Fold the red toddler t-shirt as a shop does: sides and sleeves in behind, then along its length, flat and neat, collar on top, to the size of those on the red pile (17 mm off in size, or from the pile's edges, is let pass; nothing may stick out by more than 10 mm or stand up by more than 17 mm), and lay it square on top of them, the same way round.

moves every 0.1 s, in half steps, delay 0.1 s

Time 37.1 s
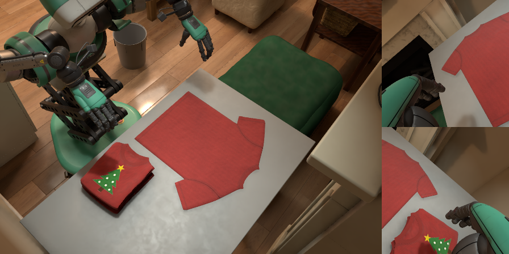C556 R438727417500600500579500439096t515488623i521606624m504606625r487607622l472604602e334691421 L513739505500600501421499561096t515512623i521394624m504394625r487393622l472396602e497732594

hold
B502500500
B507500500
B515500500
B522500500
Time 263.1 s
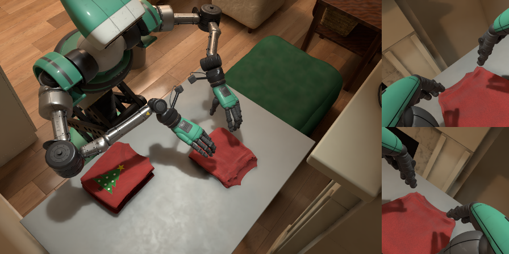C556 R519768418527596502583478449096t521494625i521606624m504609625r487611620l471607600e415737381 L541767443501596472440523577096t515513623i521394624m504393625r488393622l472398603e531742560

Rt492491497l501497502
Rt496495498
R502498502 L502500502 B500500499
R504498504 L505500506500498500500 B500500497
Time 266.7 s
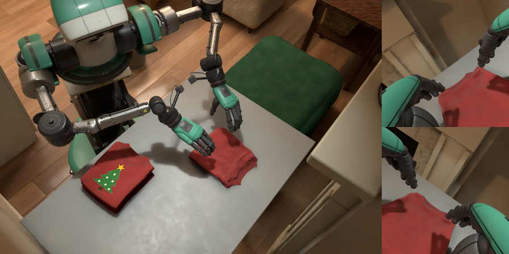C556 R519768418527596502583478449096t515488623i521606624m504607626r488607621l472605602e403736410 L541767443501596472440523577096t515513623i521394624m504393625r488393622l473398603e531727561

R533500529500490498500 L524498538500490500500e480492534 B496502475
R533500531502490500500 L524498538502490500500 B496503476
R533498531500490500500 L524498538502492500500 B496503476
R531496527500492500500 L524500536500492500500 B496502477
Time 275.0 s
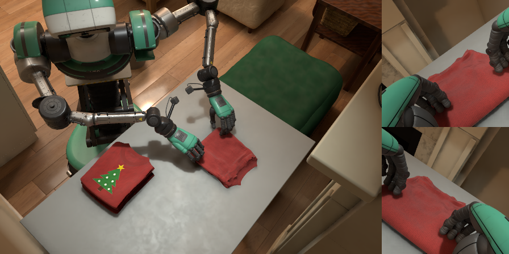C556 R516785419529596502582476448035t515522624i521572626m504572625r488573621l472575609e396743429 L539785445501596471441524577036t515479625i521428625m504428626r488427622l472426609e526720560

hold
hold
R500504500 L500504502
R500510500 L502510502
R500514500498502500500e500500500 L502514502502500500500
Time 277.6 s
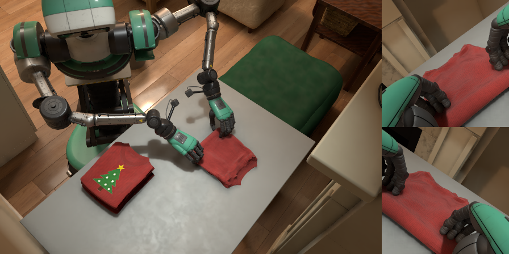C556 R516789419529596501582476448034t515522624i521572626m504572625r488573621l472575609e397744429 L539789445501596472441523577035t515478624i521428625m504428626r488428622l472426609e527721559

Rt502497500 Lr501500500
Rt502497501
Ri500498500 Lm500501500r501501500
Rt501503500i500493499m500496500r500496500l500495500 Lt501496500i500505500m500506500r500505500l500505500
R506506497t500504500 L504504498
R508506495i500494500m500496500r500496500l500495500 L506504495t500496500i500505500m500506499r500505500l500505500
R508506495t500503500i500496500m500495500r500496500l500495500 L507504493t500496500i500505500m500506499r500505500l500505500
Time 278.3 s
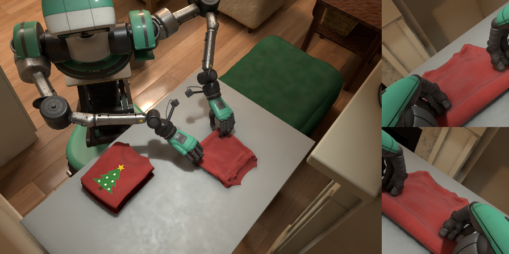C556 R517789419529596501582476448026t515526624i521565625m504568625r488569621l472570609e397744430 L540789445501596472441523577027t515475624i521433625m504433626r488433622l472431609e528722558

R506504495t500503500i500496500r500496500l500495500 L505504493i500505500m500506500r500505500l500505500
R506506495t500503500i500495500m500496500r500496500l500495500 L506504495t500496500i500505500r500505500l500505500
R506506495t500504500i500495500m500495500r500496500l500494500 L506504495t500496500i500505500m500505500r500505500l500505500
R506506495t500504500i500495500r500496500l500494500 L506504495t500496500i500505500m500506500r500505500l500505500
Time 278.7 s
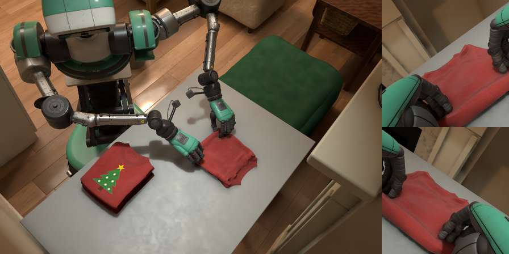C556 R517789418529596501582476448020t515527624i521561626m504564625r488564621l472564609e398744430 L541789444501596471441524577019t516472624i521438625m504438626r488438622l472436609e528722557

R507506493t500505500i500494500m500496500r500496500l500494500 L506506495t499496500i500505500r500505500l500505500
R507506493t499505500i500494500m500495500r500496500l501494500 L508506495t499495500i500506500m500506500r500505500l500505500
Rt499505500i500493500r500496500l501494500 L506506495t499495500i500506500m500506500r500505500l501505500
Rt499506500i500493499m500496501r500496500l500494500 Lt499494500i500506500m500506500r500505500l501505500
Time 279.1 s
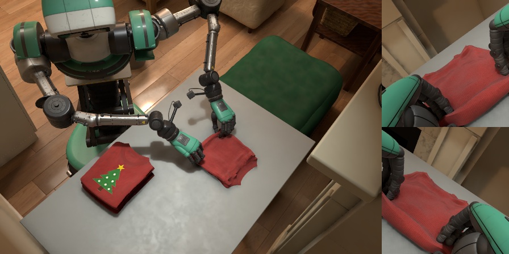C556 R519789418529596501582475448011t516531625i521555626m504559625r488559621l472557609e399744431 L541789443501596471441524577010t516469625i521443626m504444626r488445622l472442609e529722556

R502508498t499507499i500492498m500496500r500496500l500494500 Lt499497499i500507499m500501499r500505500l500505500
Rt499506499m500495500r500496500l500495500 Li500508498r500506500l500505500
Rt500512497i499493498m500497499r500493500l501498500 Lt500487496m500505498l500505500
R500508498t502526490i498486494m500494497r500492500l500499500 L502506500t502472491i499513495m500509497
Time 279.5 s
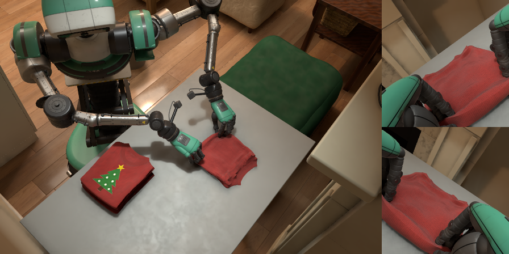C556 R519789417530596501582475448008t516531626i522551626m504557626r488554621l472550610e399744431 L541789442501596471441524577008t515470625i521448626m504445625r488450622l472449609e529722556

Rt504538482i497479490m501490495 Lt504461483i498519491m501512495
Rt504538481i498477489 L502506502t505461481i497520489
R498508498 Li497521489m501511494
Rm500491496r501494497
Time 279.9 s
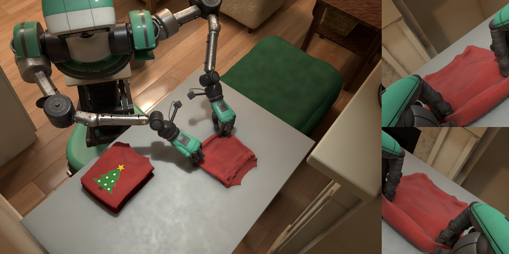C556 R519788417530596501582475448003t516536624i521553626m505556625r487550622l472549610e399744431 L542789443501596471441524577003t516465625i522447626m505447625r487451623l472451609e529722557

Rt504536482 Li497522490
Ri498475488
hold
Rm500490496 Lt504463481
hold
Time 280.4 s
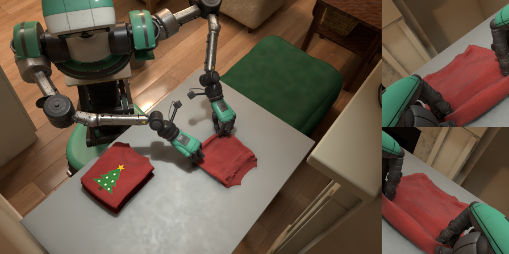C556 R519788417530596501582475448002t516537624i521553626m504555625r487547621l472549610e399744431 L542789443501596471441524577003t515465624i521447626m505447625r487451623l472451609e529722557

R500506498 L502504500
R502496496502500502500i497474488 L502494498
R503486494t504536482 L504484498
R503478494502500502500 L506476495500498500500
R504474496 L506472497
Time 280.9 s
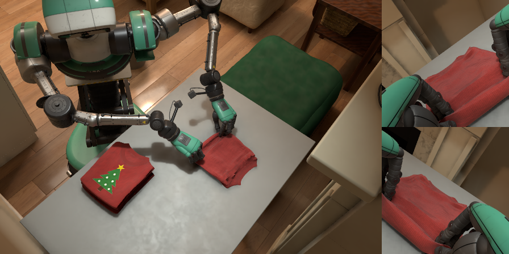C556 R519786417529596502582476448001t516537624i522552626m503555625r488545620l472549610e400743431 L542786442501596471441524577003t515465624i521447626m505447625r487451623l472451609e529721557

R506470495t504537481m501490495 L506470495
R507468493 L506468495
R507468491 L507468493
R507468491 L509466493
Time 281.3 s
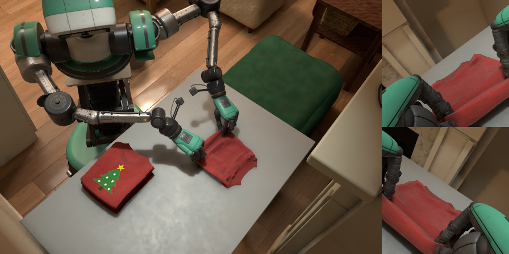C556 R521779415529596502582477448001t516537624i522552626m503555625r488545620l472549610e401740432 L544779441501596471441524577003t515465624i521447626m505447625r487451623l472451609e528720557

R509466491 L509464493
R509464491 L509462491
R509462493e513472507 L509460491
R509460493e511464507 L509460491
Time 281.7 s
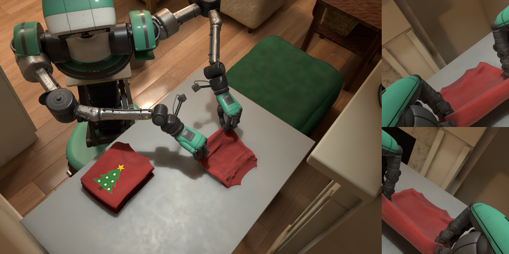C556 R523771413528596502582477448001t516537624i522552626m503555625r488545620l472549610e404736433 L546772439501596471441524577003t515465624i521447626m505447625r487451623l472451609e528719556

R507458491e511460507 L507458493
R507458493e511470507 L507456493
R507456493e511474509 L507454493
R505458493e509472509 L506456495
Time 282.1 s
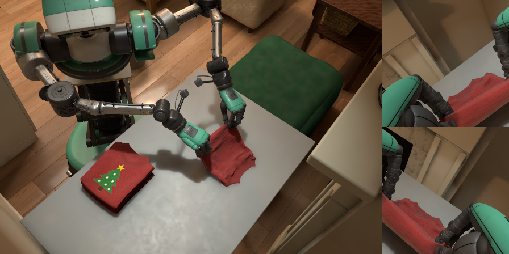C556 R524764412528596502582477448001t516537624i522552626m503555625r488544620l472549610e406729434 L547764438501596472441524577003t515465624i521447626m505447625r487451623l472451609e529719556

R504456496e505466508 L504456496
R502458498e507472507 L502458498
R502460498 L500460498
R500460498 L500460498
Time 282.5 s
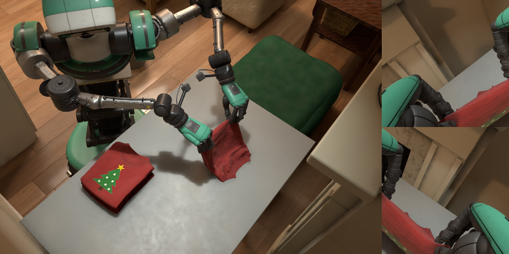C556 R525755411529596502582477448001t516537624i522552626m503555625r488544620l472549610e407724436 L548755437501596471441524577003t515465624i521447626m505447625r487451623l472451609e529719555

R498464498e502478504 L500462500
R498466498e503470506 L500462500
R500466498e501476508 L498466498
R500466500e505482508 L498468498
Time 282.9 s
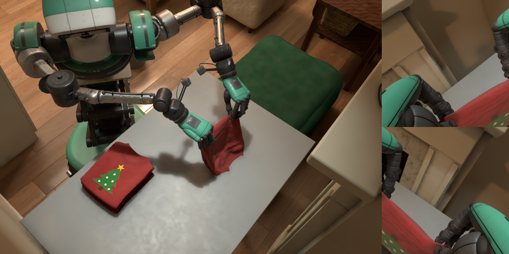C556 R525747411529596502582477448001t516537624i522552626m503555625r488544620l472549610e408719437 L548747436501596471441524577003t515465624i521447626m505447625r487451623l472451609e530719554

R498470500e507488505 L498470500
R498470498e503488506 L500470500
R498472498e503486506 L498470500
R498476500e503484506 L498476498
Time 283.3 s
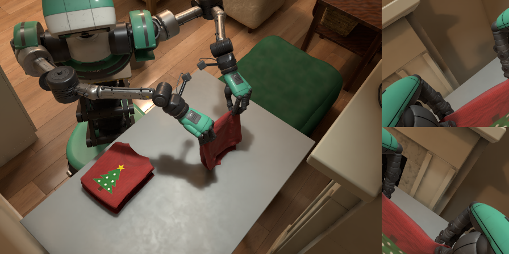C556 R525742411529596502582477448001t516537624i522552626m503555625r488544620l472549610e408716439 L548742436501596471441524577003t515465624i521447626m505447625r487451623l472451609e531720553

R498486500e502486504 L498484500
hold
hold
L500500500
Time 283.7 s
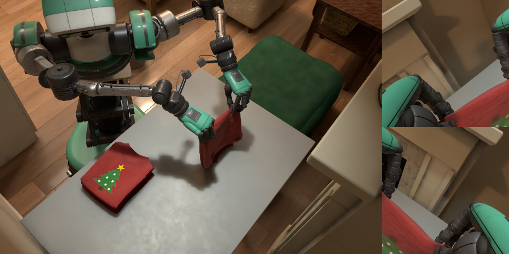C556 R524740411529596502582477448001t516537624i522552626m503555625r488544620l472549610e408714439 L548740436501596471441524577003t515465624i521447626m505447625r487451623l472451609e531720552

hold
hold
hold
hold
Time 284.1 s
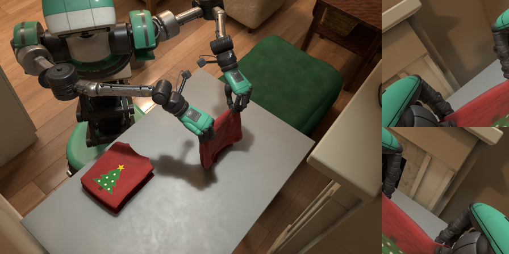C556 R524740410529596502582477448001t516537624i522552626m503555625r488544620l472549610e408714439 L548740436501596471441524577003t515465624i521447626m505447625r487451623l472451609e531720552

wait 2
R488494501500502500500 L492494497500506502500
R478486502502506502500 L483486496500510502500
R470482503502508502500 L479482494500514502500
R470484505502508500500 L479484492500514502500
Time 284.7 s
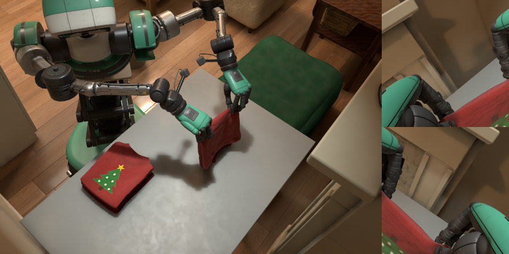C556 R521738411528596502580478445001t516537624i522552626m503555625r488544620l472549610e405712437 L545738435499596472445523580003t515465624i521447626m505447625r487451623l472451609e532720551

R471488507500506500500 L479490492500516502500
R469490507500508502500 L479492492500516502500
R467492510502510502500 L479494494500516500500
R467496510502510500500 L479496494500516500500
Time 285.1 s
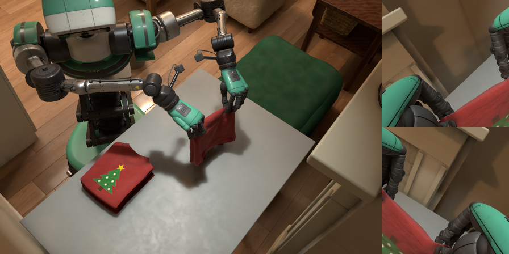C556 R515736412528596501577478440001t516537624i522552626m503555625r488544620l472549610e398709433 L541736434495596472454523586003t516465624i521447626m505447625r487451623l472451609e533721550

R467498510504512500500 L477498492500516500500
R465498510504514500500 L477498492500516500500
R463498512504514500500 L477498492500518500500
R461498514502514500500e465476494 L477498492500518502500
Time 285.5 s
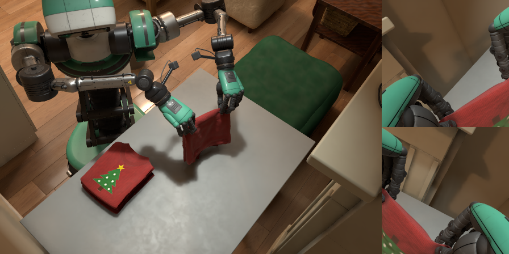C556 R508736414529596500571479432001t516537624i522552626m503555625r488544620l472549610e391706430 L536736432492596473465523591003t516465624i521447626m505447625r487451623l472451609e533722549

R460498516502514502500 L477498490502518502500
R457498515502516502500 L475498491502520500500
R457498515504516500500 L475498493500520500500i498523489
R456500517504516500500 L473498493500520500500m500512495
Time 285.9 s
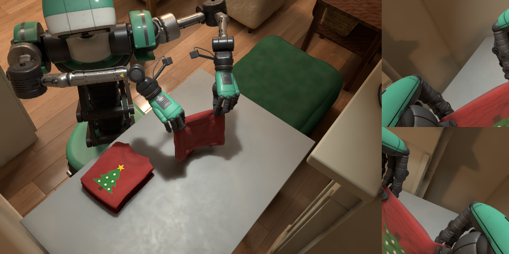C556 R499736417530596499563480425001t515537624i522552626m503555625r488544620l472549610e384702429 L531736430488596475478522595003t516465624i521447626m505447625r488451623l472451609e535723546

R456500519504516500500 L473498491500522500500
R456498517504518502500 L473498489500522500500
R458498517504518502500 L473500489500522500500t503462481
R458498517504518500500 L473498491502522500500
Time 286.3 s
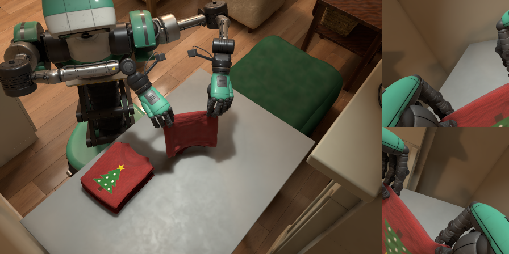C556 R490736421530595498553482417001t515537624i522552626m503555625r488544620l472549610e378699429 L525736428484596477492522597002t517465624i522447626m506447626r488452622l472451609e536724542

R460500516502518500500e476480505 L471498489502524500500
R462500516502518500500 L469498489500524500500
R463500516502518500500 L469500489500522500500
R463500516502518500500 L469500489500522500500
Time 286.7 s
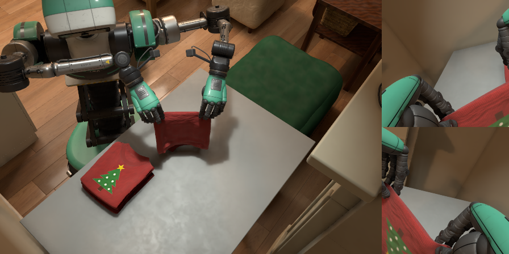C556 R483736424531595495541482411001t515537624i522552626m503555625r488544620l472549610e374695429 L518736426481596481509521597002t518464624i522447626m506447626r488452622l472451609e538726537

R463498516502518500500 L468498487500522500500
R465500516502518500500 L468498485500522500500
R467500516500518500500 L468500487500522500500
R469500515500518500500 L470500487500522500500
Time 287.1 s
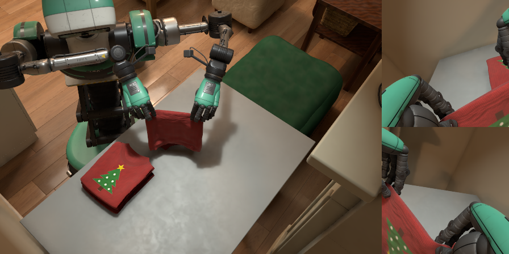C556 R476736427531595492529483406001t515537624i522552626m503555625r488544620l472549610e371693430 L512736424478596484524521595002t518464624i522447626m506448626r488452622l472451609e540728531

R471500515500518498500 L470500487500522500500
R473502513500518498500 L468500487500522500500
R473502511500516498500e495486509 L468500487500520500500
R473502513502516500500e495486509 L468500487500520500500
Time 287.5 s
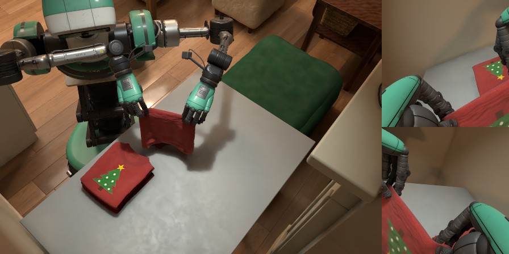C556 R470736429531594488517482403001t514538624i522552626m503555625r488544620l472549610e370691432 L505736421476596488538521590002t518464624i522447626m506448626r488452622l472451609e541729523

R473500513502516500500e495486509 L470500487500520500500
R475500511502516500500 L470502485500518500500
R477500507500514500500 L470502485500516500500
R479502506500514500500 L470502487500516500500
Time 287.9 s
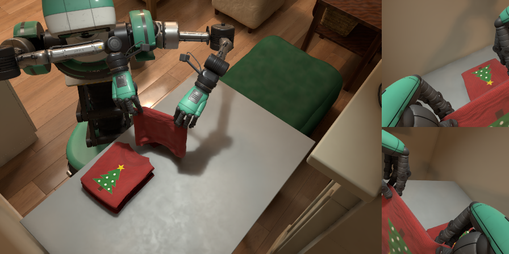C556 R465737431530594485506483402001t514538624i522552626m503555625r488544620l472549610e369689433 L499737419474596491550521584002t519464624i522447626m506448626r488452622l472451609e541731516

R479502506500514500500 L470500487500516500500e499502468
R479502506500512500500 L470500487500516500500
R479504506502512500500 L470502485500516500500
R478504502502512500500 L470506485500516500500
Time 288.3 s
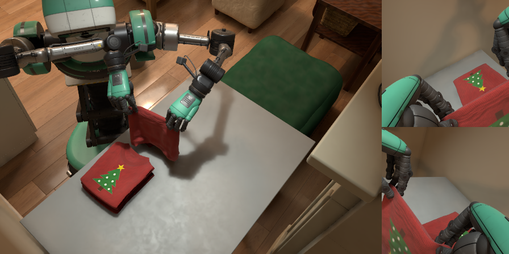C556 R461737432529594483496483401001t514538624i522552626m503555625r488544620l472549610e369688434 L492737416473596494559521578002t519464624i522447626m506448626r488452622l472451609e541732509

R480504502500512500500 L470506485500514500500
R480504502500512500500 L470504485500514500500
R480504502500512500500 L470504485500514500500
R482504500500510500500 L472504487500514500500
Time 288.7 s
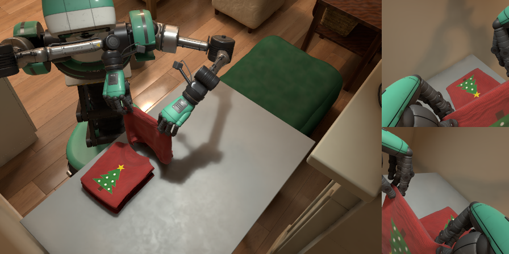C556 R457738432528594481488484402001t514538624i522552626m503555625r488544620l472549610e369687434 L486738413473596497567521571002t519464624i522447626m506448626r488452622l472451609e539734502

R488502501500506500500 L481502492
hold
hold
hold
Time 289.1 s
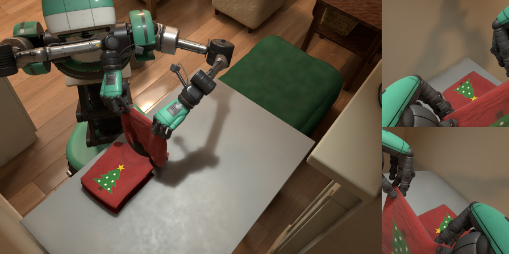C556 R456739432528594480485484402001t514538624i522552626m503556625r488544620l472549610e368687434 L484738412473596498569521569002t519464624i522447626m506448626r488452622l472451609e539734499

L500500500
hold
hold
hold
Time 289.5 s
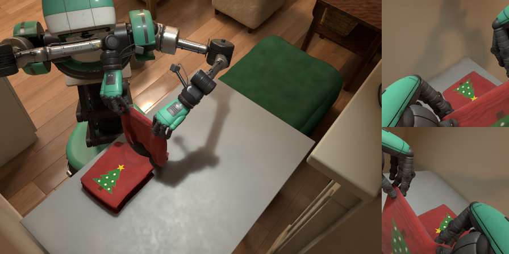C556 R456739432528594480485484402001t514538624i522552626m503556625r488544620l472549610e368687434 L484739412473596498569521569002t519464624i522447626m506448626r488452622l472451609e539734499

hold
hold
hold
hold
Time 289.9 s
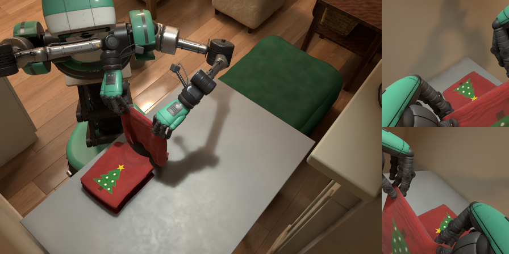C556 R456739432528594480485484402001t514538624i522552626m503556625r488544620l472549610e368687434 L484739412473596498569521569002t519464624i522447626m506448626r488452622l472451609e539734499

hold
hold
hold
hold
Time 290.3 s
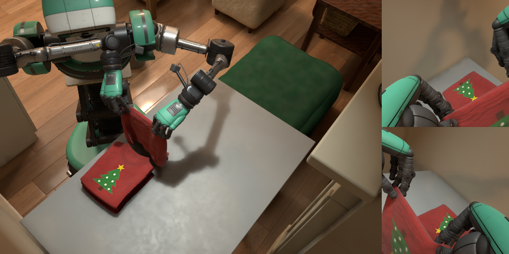C556 R456739432528594480485484402001t514538624i522552626m503556625r488544620l472549610e368687434 L484739412473596498569521569002t519464624i522447626m506448626r488452622l472451609e539734499

hold
hold
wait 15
R498500498
R493500493502502500500 L495498492
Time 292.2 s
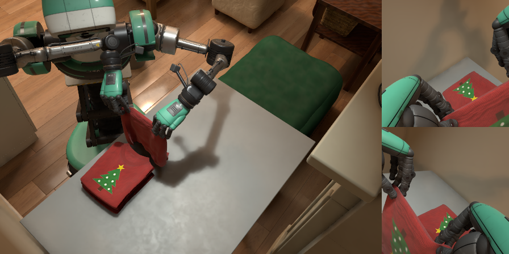C556 R455739432528594480485484402001t514538624i522552626m503556625r488544620l472549610e368687434 L484739412473596498569521569002t519464624i522447626m506448626r488452622l472451609e539734499

R489498487504504500500 L488500485
R486498481 L484500480
R484500480502504502500 L484500480
R484502480 L484500480
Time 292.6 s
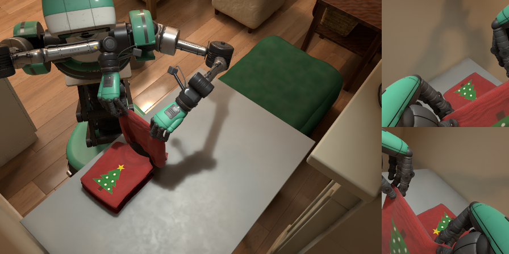C556 R453739428527594481483486403001t514538624i522552626m503556625r488544620l472549610e365688433 L481739409473596498570521569002t519464624i522447626m506448626r488452622l472451609e538735495

R484502480502504502500 L484500480
R484502480 L484502480
R484502478502504502500 L484502478502500498500
R484502478502504500500 L482502478
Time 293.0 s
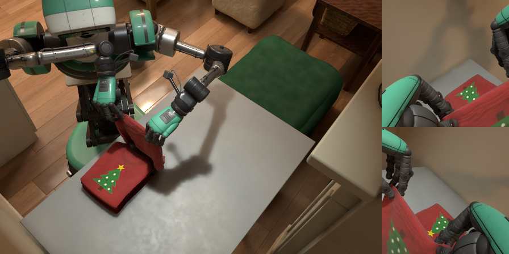C556 R450740424526595482481487403001t514538624i522552626m503556625r488544620l472549610e362690431 L478739404473596499570520569002t519464624i522447626m506448626r488452622l472451609e536735490

R482502478502506500500 L481502476e489494475
R482504478502504502500 L481504476
R481506476502504502500e482502500 L481504476500500500500
R481508474504506502500 L481508474502500498500
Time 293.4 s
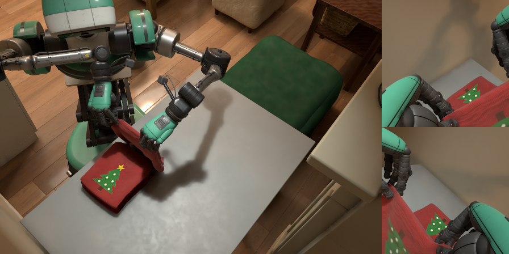C556 R446741418524595483477489403001t513538624i522552626m503556626r488544620l472549610e358691431 L474741399474597500570519569002t519464624i522447626m506448626r488452622l472451609e533735485

R479510474504506500500 L481510472
R479512472502508502500 L479512472502500498500
R479516474502508502500 L479516472
R481516474502508502500 L481516472502500498500
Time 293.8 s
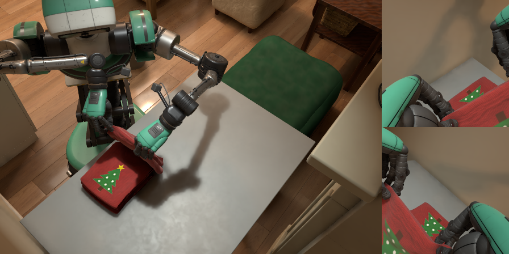C556 R442743413523596484473490404001t513538624i522552626m503556626r488544620l472549610e355693430 L470743394475597501570517569002t519464624i522447626m506448626r488452622l472451609e530735478

R481516474504506502500 L481516472502500498500
R481518472504506502500 L481518472504498498500
R479520472504508502500 L481520474504498498500
R481522474502508502500 L481522474504498498500
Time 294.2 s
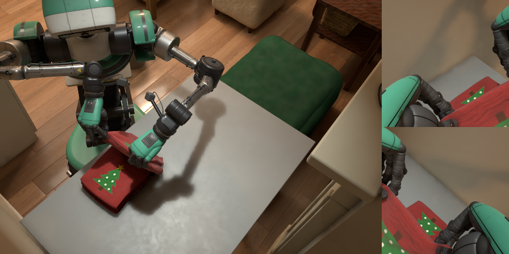C556 R438748407521597486468493406001t513538624i522551626m503556626r488544620l472549610e352696428 L466748387477597503570514570002t519464624i522447626m506448626r488452622l472451609e526736473

R481522476502508502500 L481522474
R481524476502506502500 L481524476504498498500
R481524476502506500500e490510497 L481524476
R484524478502506500500e488508497 L481522476504498498500
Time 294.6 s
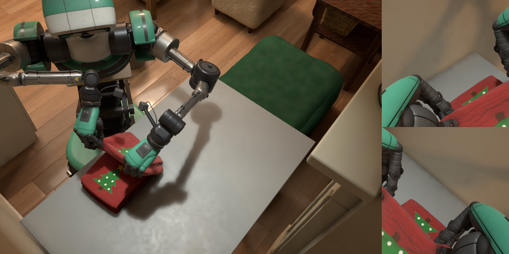C556 R434752403520597486464494407001t513538624i522551626m503556626r488545620l472549610e349698427 L463752383478597505569512571002t519464624i522447626m506448626r488452622l472451609e522736468

R484522480e488510497 L483524476
R484524480500504500500e488512497 L486524477504498498500e482498482
R484524480500504500500e488512497 L484524480e482498482
R484522480502504500500e488510497 L484518480502498500500
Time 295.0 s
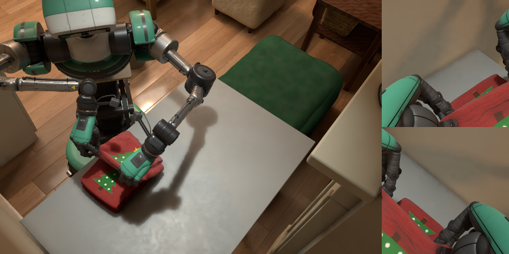C556 R431757398519597486461495408001t513538624i522551626m503556626r488545620l472549610e347700427 L459757378479598508569509572002t519464624i522447626m506448626r488452622l472451609e518736464

R484522482502504500500 L486522481502500500500
R486520481500504500500 L486522481504500500500
R486520483500504500500 L486520481
R486518483 L486518481502498500500
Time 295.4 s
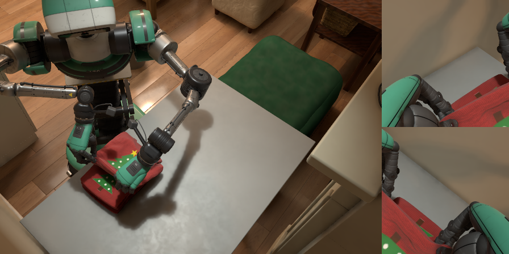C556 R428762394519597487459496409001t513538624i522551626m503556626r488545620l472549610e345703426 L456761374479597510568507573002t519464624i522447626m506448626r488452622l472451609e514738461

R486518483500502498500 L488518481
R488516483502504498500 L486516483502500498500
R488516483 L488516483
R488514483 L488514483502500498500
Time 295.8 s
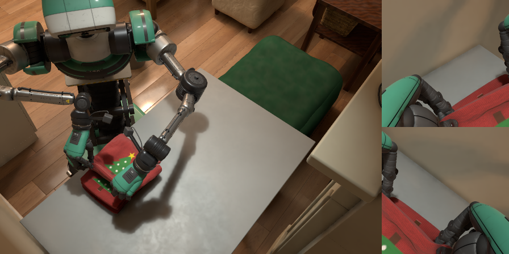C556 R426765390520597487457497410001t513538624i522551626m503556626r488545620l472549610e343705425 L454765370480597511568506573002t519464624i522447626m506448626r488452622l472451609e510738458

R488514485502502500500 L490514485
R488514485502504498500 L488512485502500498500
R489512487 L488512485
R491508491
